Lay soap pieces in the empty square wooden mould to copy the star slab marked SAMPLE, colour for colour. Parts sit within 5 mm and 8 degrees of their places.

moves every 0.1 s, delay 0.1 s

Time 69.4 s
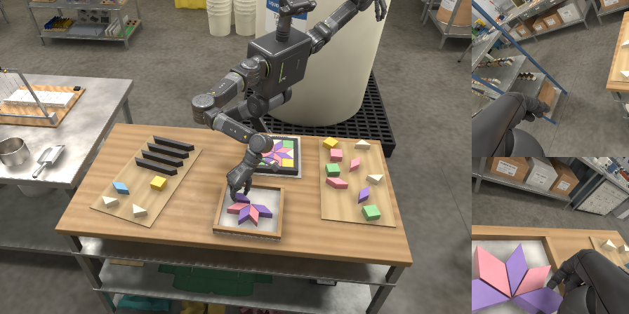C543 R500765471500600499419499441020t515523624i515571625m507545563r490542556l478542551e465717543 L645668653500600500433500574096t515512623i521394624m504394625r487393622l472396602e657675720

Rt500495500i500506500m500499503r500499502l501499502
Rm500498507r500499503l500499503
Rm500498507r500498507l500499503
Rm500499507l501498505
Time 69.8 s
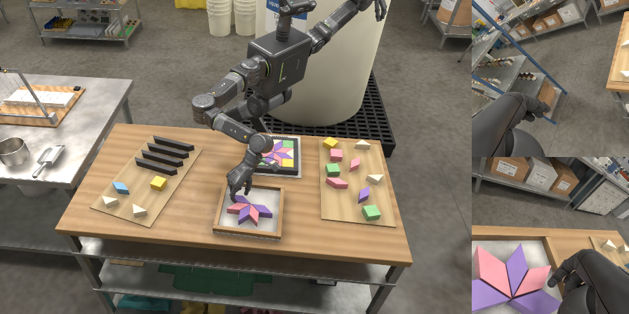C543 R500765470500600499419499441026t515518624i515576625m507544568r490541558l478541553e465717542 L645668653500600500433500574096t515512623i521394624m504394625r487393622l472396602e657675720

Rm500500505r500500504
Rr500501503l500500503
Rr500500502l500500502
Rr500500502
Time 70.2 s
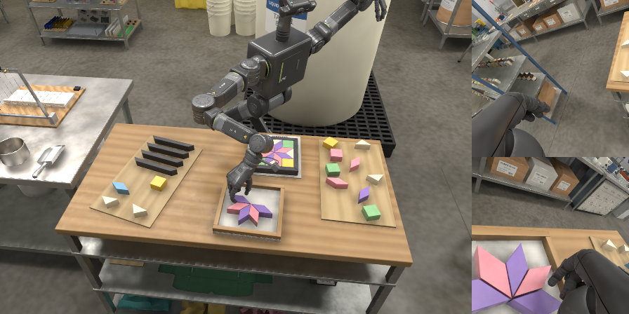C543 R500765470500600499419499441027t515518624i515577625m507543574r490541565l478540558e465717542 L645668653500600500433500574096t515512623i521394624m504394625r487393622l472396602e657675720

hold
Rl501500501
R503492501500499500500
R509480503
R522474506500496500500
R540479510500491500500
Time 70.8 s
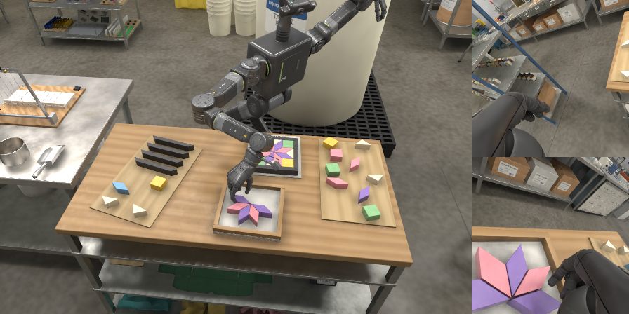C543 R502761471500600499420499440027t515518624i515577625m507543574r490541566l479539559e466716542 L645668653500600500433500574096t515512623i521394624m504394625r487393622l472396602e657675720

R553489514500487501500t500499500e518496489
R559495516500485501500
R559498516500484500500
R559500516501483500500
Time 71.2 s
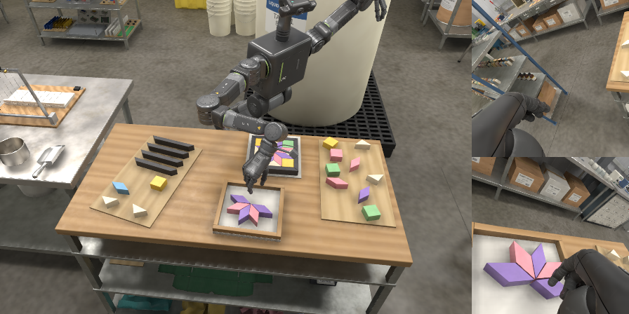C543 R518757475499600499429499429028t515517624i515577625m507543574r490541566l479539559e472715538 L645668653500600500433500574096t515512623i521394624m504394625r487393622l472396602e657675720

R558500515501484500500
R559499515501484500500
R558499515500484499500e530498489
R558499516500483499500
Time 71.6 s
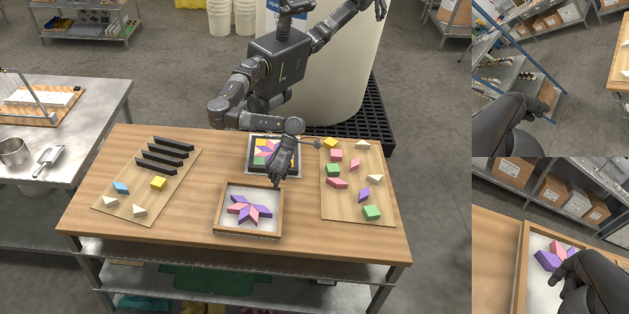C543 R541757481499600500446499416028t515517624i515577625m507543574r490541566l479539559e482716534 L645669653500600500433500574096t515512623i521394624m504394625r487393622l472396602e657675720

R558499516500483499500
R558499516500484500500
R558499515500484500500
R559499515500484500500e540498494
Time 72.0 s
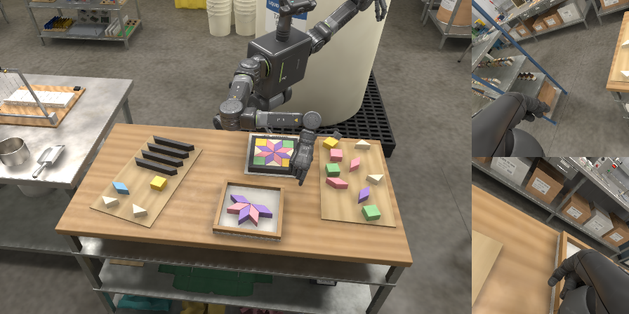C543 R563757487500600500465500406028t515517624i515577625m507543574r490541566l479539559e495716530 L645669653500600500433500574096t515512623i521394624m504394625r487393622l472396602e657675720

R558500515500484500500e540498496
R557501515500484499500e539498498
R552505514500485499500
R544511512500489499500
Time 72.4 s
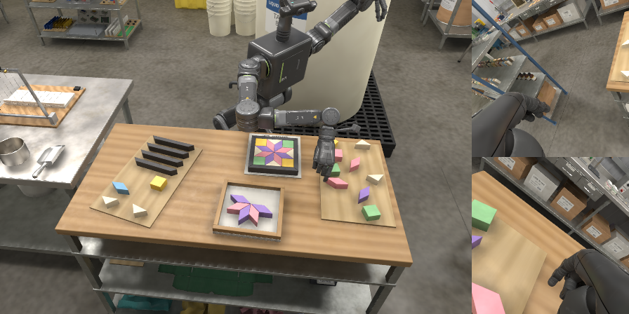C543 R585757492499600500486500401028t515517624i515577625m507543574r490541566l479539559e510715528 L645669653500600500433500574096t515512623i521394624m504394625r487393622l472396602e657675720

R530516509500493500500
R515518505
R504514501
R499508500
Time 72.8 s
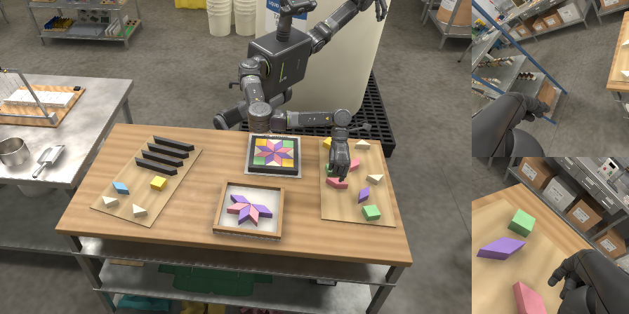C543 R598763496499600500497500400028t515517624i515577625m507543574r490541566l479539559e520718529 L646669653500600500433500574096t515512623i521394624m504394625r487393622l472396602e657675720

hold
R499499501
hold
hold
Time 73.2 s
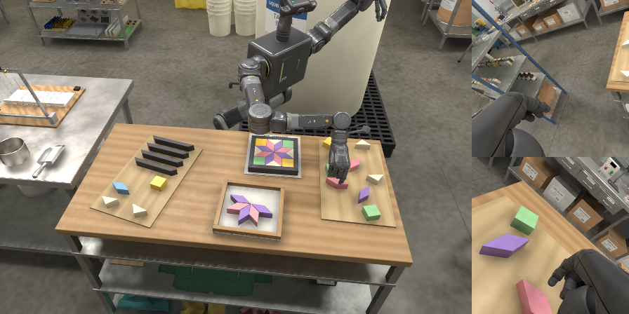C543 R598765496500600500497500400028t515517624i515577625m507543574r490541566l479539559e520719529 L645669653500600500433500574096t515512623i521394624m504394625r487393622l472396602e657675720

hold
R498499500
hold
R498499500
hold
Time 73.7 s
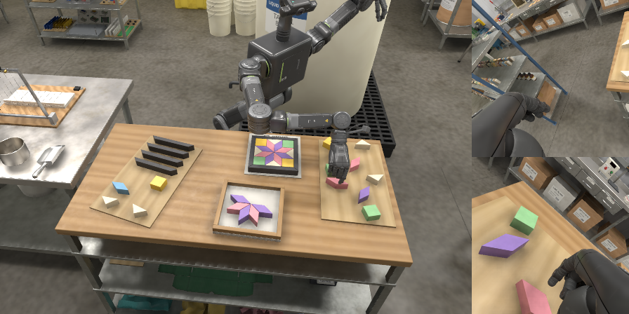C543 R598765496500600500497500400028t515517624i515577625m507543574r490541566l479539559e520719529 L645669653500600500433500574096t515512623i521394624m504394625r487393622l472396602e657675720

hold
R499507500
R499515500500499500500
R499518500
R499513500
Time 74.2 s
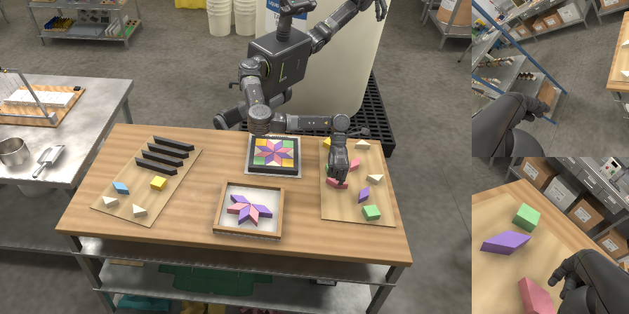C543 R598769495499600500498500400028t515517624i515577625m507543574r490541566l479539559e519721529 L645669653500600500433500574096t515512623i521394624m504394625r487393622l472396602e657675720

R499507500
R499502501500500499500
hold
Rt500503500i500497500
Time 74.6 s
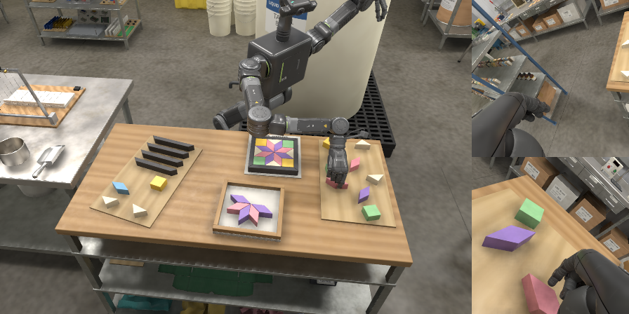C543 R598771496500600500498500400028t515517624i515577625m507543574r490541566l479539559e519722529 L645669653500600500433500574096t515512623i521394624m504394625r487393622l472396602e657675720

Rt500508500i500491500
Rt500502500i500496500
Rt501505499i501495499m500500499r500500499l500500499
Rt501510499i501491498m500500497r500500497l500500497
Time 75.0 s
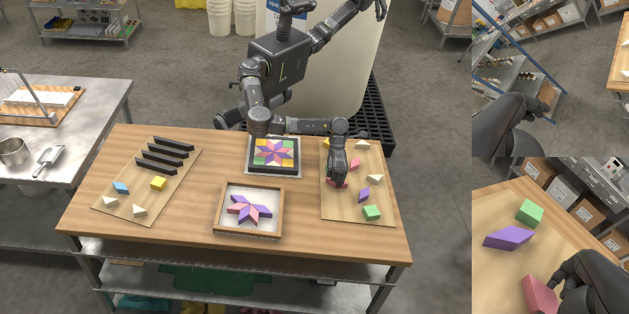C543 R598771496500600500498500400021t515521624i515571625m507543574r490541566l479539559e519722529 L645669653500600500433500574096t515512623i521394624m504394625r487393622l472396602e657675720

Rt501513498i501488497m500500497
Rm500500497r500500497l501500497
Rt501512498i502488498m500500497r500500497
Rm500500497l501501498
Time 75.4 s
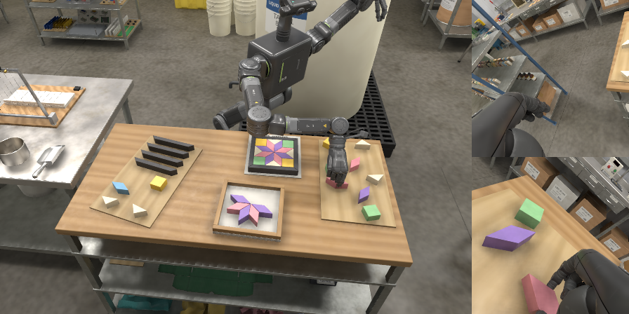C543 R598771496500600500498500400017t515524624i515569625m507543570r490540562l479540556e519722529 L645669653500600500433500574096t515512623i521394624m504394625r487393622l472396602e657675720

Rm500500497r500500497l500500498
Ri501488497m500500497l500500498
Rm500500497r500501497l500500498
R499493500
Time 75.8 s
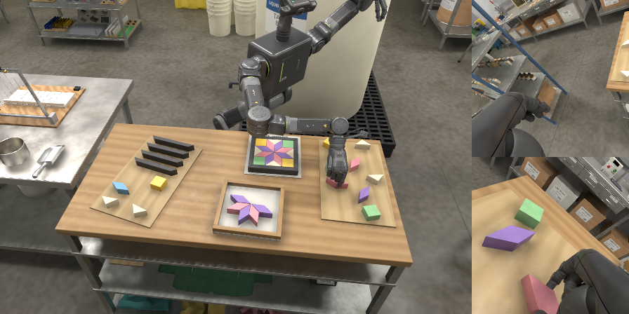C543 R598771496500600500498500400016t515524624i515569625m507543566r490540559l479540553e519722529 L645669653500600500433500574096t515512623i521394624m504394625r487393622l472396602e657675720

R499481500m500501498r500501498l500501499
R494468498500499500500e494483499
R483458494500498500500
R467462488500494500500m500501499r500501499l500501499
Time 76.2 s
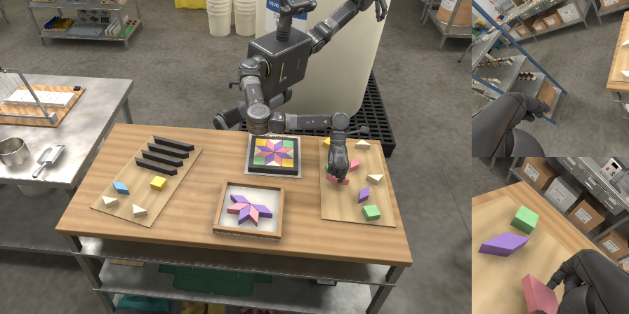C543 R596762495500600500499500400017t515524624i515569625m507544563r490541557l478541552e517717528 L646669653500600500433500574096t515512623i521394624m504394625r487393622l472396602e657675720

R452475483500489500500
R442489479500485500500
R439496477500483500500
R439498477500483500500
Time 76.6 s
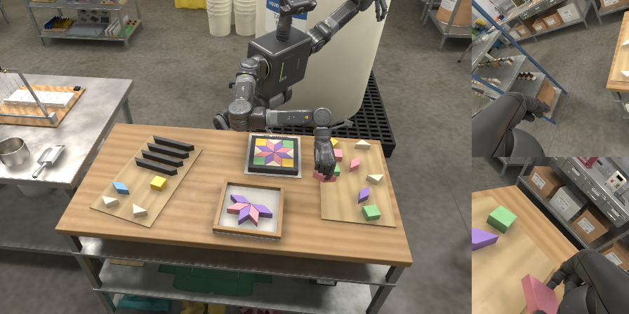C543 R579755488500600500513500401017t515524624i515569625m507545563r490542556l478542551e501715529 L645669653500600500433500574096t515512623i521394624m504394625r487393622l472396602e657675720

R439499477500483500500e440498518
R440499478500483500500e445497521
R439499478500483499500
R439499478500483499500
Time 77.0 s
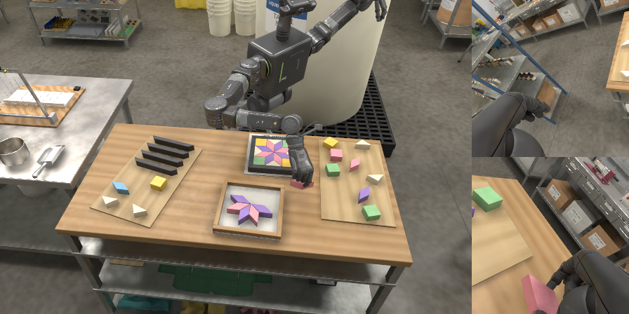C543 R556755480500600500535500406017t515524624i515569625m507545563r490542556l478542551e478715535 L645668653500600500433500574096t515512623i521394624m504394625r487393622l472396602e657675720

R439499477500483500500
R443500478500485500500
R448502480500487500500
R460506485500492500500t500512497r500501499
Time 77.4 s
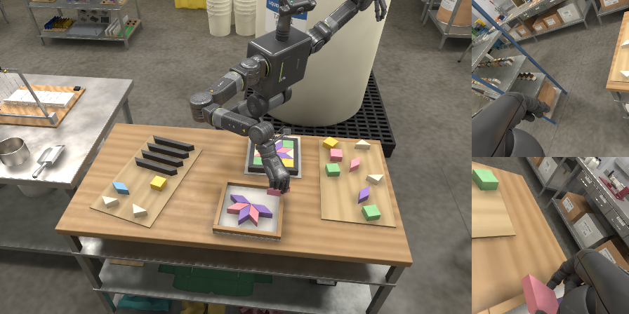C543 R531756471501600500555500417017t515524624i515569625m507545563r490542556l478542551e462715545 L645668653500600500433500574096t515512623i521394624m504394625r487393622l472396602e657675720

R474510490500495500500
R487510496
R496506499
R500501500
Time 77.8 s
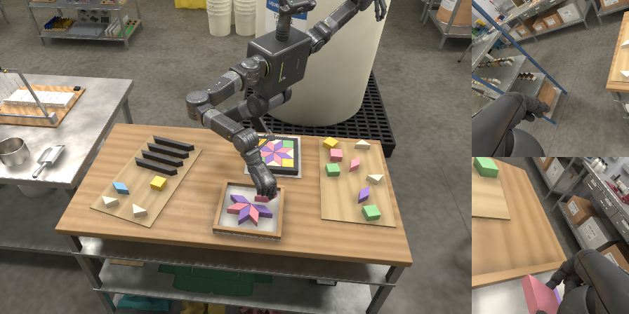C543 R524759468501600501559500419017t515524624i515569625m507545563r490543556l478542551e460715547 L645668653500600500433500574096t515512623i521394624m504394625r487393622l472396602e657675720

hold
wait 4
R502499501
hold
hold
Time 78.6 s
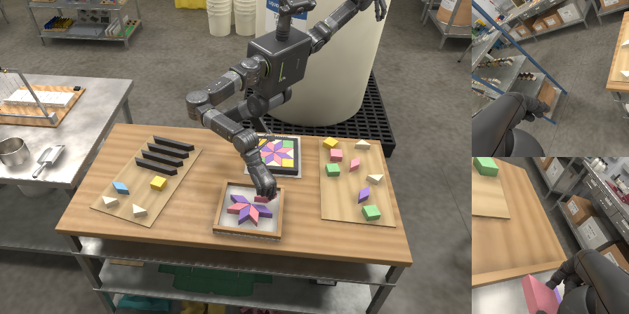C543 R524759468501600500559500419017t515524624i515569625m507545563r490543556l478542551e460715547 L645668653500600500433500574096t515512623i521394624m504394625r487393622l472396602e657675720

R501499500
hold
R501500500
R501505500
R501510500501501500500
R500512500
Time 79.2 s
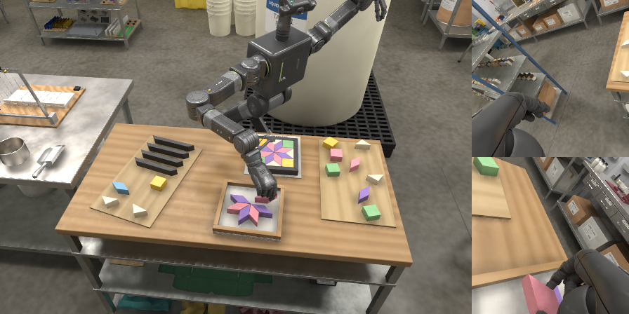C543 R524761468501600501559500419017t515524624i515569625m507545563r490543556l478542551e460715547 L645668653500600500433500574096t515512623i521394624m504394625r487393622l472396602e657675720

R498509500
R495506499
R493503499
R494502499
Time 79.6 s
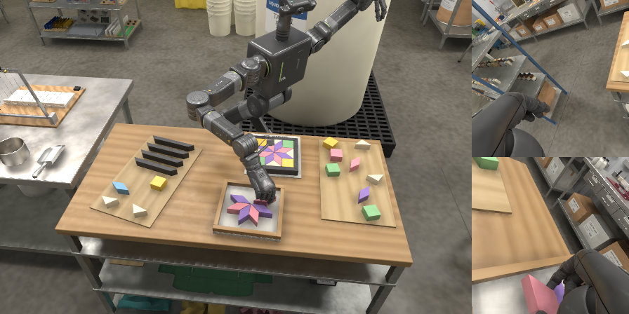C543 R523764467501600501558501418017t515524624i515569625m507545563r490543556l478542551e460716547 L645668653500600500433500574096t515512623i521394624m504394625r487393622l472396602e657675720

R496501499t500509498i501491498
Rt500503499i500497499
R499499500t500499500i500501500
Rt500499500i500501500
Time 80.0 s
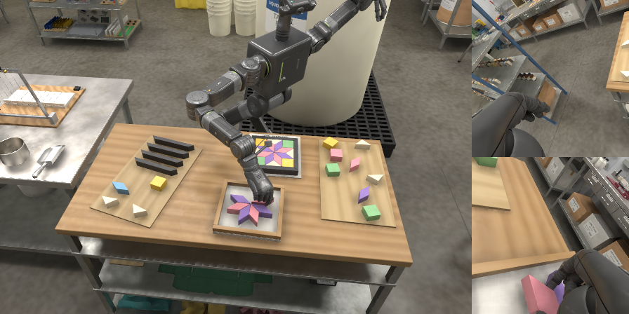C543 R522765467501600501558501419019t514523624i515569625m507545563r490543556l478542551e459716547 L645668653500600500433500574096t515512623i521394624m504394625r487393622l472396602e657675720

Rt500498500i500502500
Rt500498500i500502500
Rt500495500i500506500m500499503r500498502l500499502
Rm500498507r500499504l500499503
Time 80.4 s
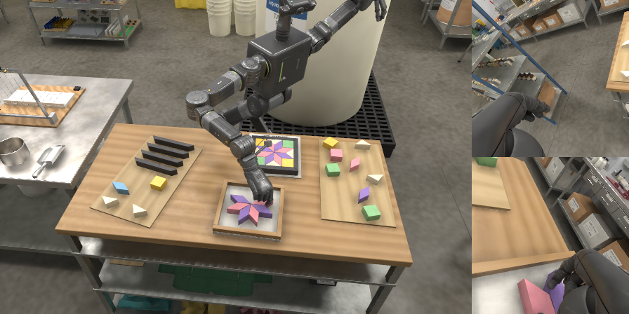C543 R521765467501600501558501419022t514521624i515572625m507545563r490543556l478542551e459716547 L645668653500600500433500574096t515512623i521394624m504394625r487393622l472396602e657675720

Rm500498507r500497505l501498506
Rt501499500m499500506r500499506l500499504
Rt501499500m499500505l500500503
Rr500501503l500500502
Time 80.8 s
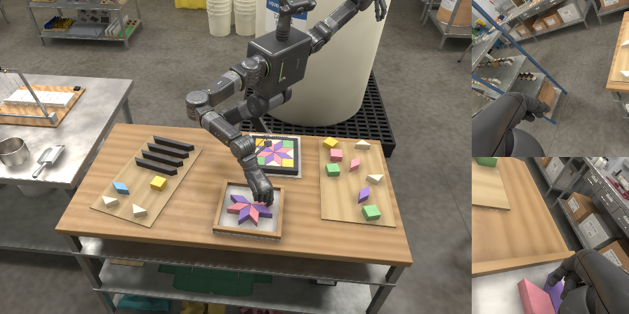C543 R521765467501600501558501418027t515518624i515576625m506543571r490540562l478540556e459716547 L645668653500600500433500574096t515512623i521394624m504394625r487393622l472396602e657675720

Rm500500502r500500502
Rr500500502l501500501
Rl501500501
hold
R504493502l500499501
R509480505
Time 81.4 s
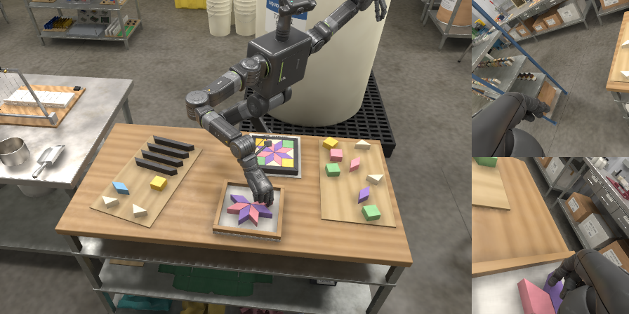C543 R521765467501600501558501418028t515517624i515577625m506543574r490541566l479540559e459716547 L645668653500600500433500574096t515512623i521394624m504394625r487393622l472396602e657675720

R522474512
R537479520500501501500
R550490527500502501500
R555496530
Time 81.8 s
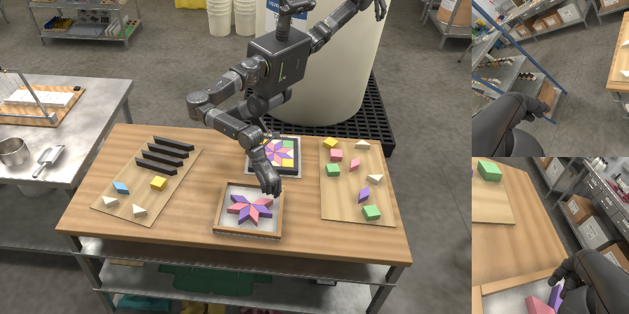C543 R533757473500600501557501418028t515517624i515577625m506543574r490541566l479539559e462716545 L645668653500600500433500574096t515512623i521394624m504394625r487393622l472396602e657675720

R555499530500502500500e519499486
R554500530500502500500
R555499530499503500500
R555499530
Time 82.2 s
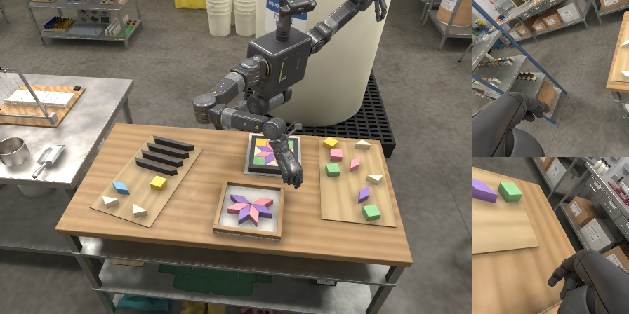C543 R554757485500600501554500416028t515517624i515577625m506543574r490541566l479539559e470716540 L645669653500600500433500574096t515512623i521394624m504394625r487393622l472396602e657675720

R554499530500502500500
R554499530500502500500
R554499530500502500500e544499483
R554499530500502500500e545497485
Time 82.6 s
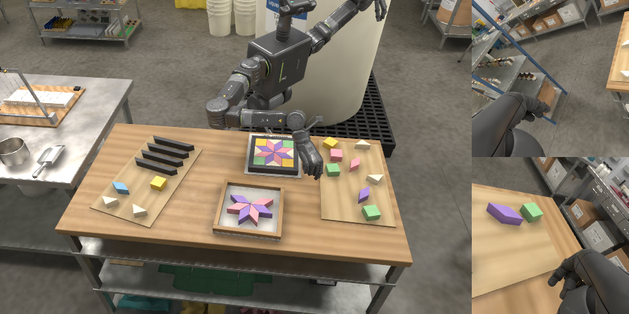C543 R572757494500600500552500415028t515517624i515577625m506543574r490541566l479539559e480716535 L645668653500600500433500574096t515512623i521394624m504394625r487393622l472396602e657675720

R553499529500502500500
R554500530500502500500
R554500530500503500500
R554499530
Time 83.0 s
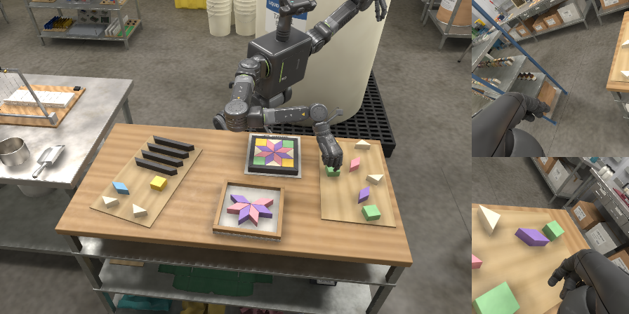C543 R592757505500600500550500413028t515517624i515577625m506543574r490541566l479539559e498716529 L645669653500600500433500574096t515512623i521394624m504394625r487393622l472396602e657675720

R554499530500502500500e557497499
R553501530500502500500e558496503
R548505528499502500500
R541512524499502500500
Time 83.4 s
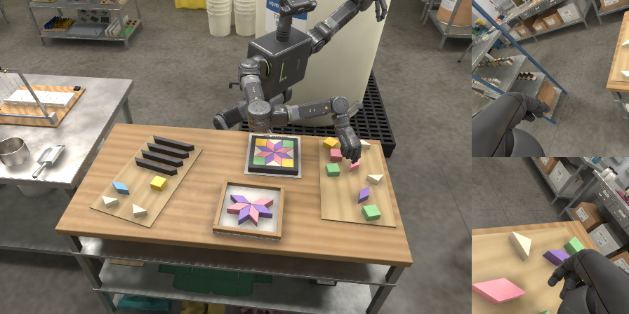C543 R613758517500600501547501412028t515517624i515577625m506543574r490541566l479539559e519716529 L645669653500600500433500574096t515512623i521394624m504394625r487393622l472396602e657675720

R528517516
R514518508
R503514502
hold
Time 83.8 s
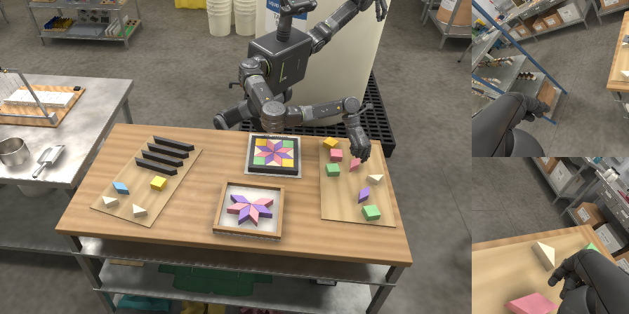C543 R623764522499600500546500411028t515517624i515577625m506543574r490541566l479539559e533718531 L646669653500600500433500574096t515512623i521394624m504394625r487393622l472396602e657675720

R498502500
hold
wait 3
R497499500
hold
